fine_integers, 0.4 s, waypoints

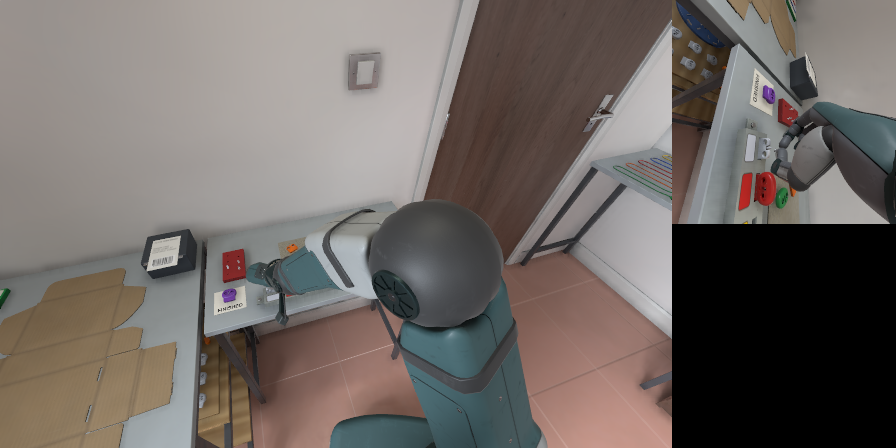R 425 407 54, 43 -6 -90, 22 98 4, 0, tips 17 36 107, 20 52 108, 6 44 67. Base. Head 7 44. Camera 22 183 683, 71 9 -69, 12 -99 0
42513,40671,5406,3055,26767,-93,0,1748,3617,10663,1964,5181,10756,640,4397,6671,0,0,0,1244,7669

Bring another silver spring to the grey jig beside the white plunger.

42392,40917,5258,3045,26774,-53,0,1848,4017,10463,2001,4916,10600,636,4395,6711,1,0,0,1250,7670
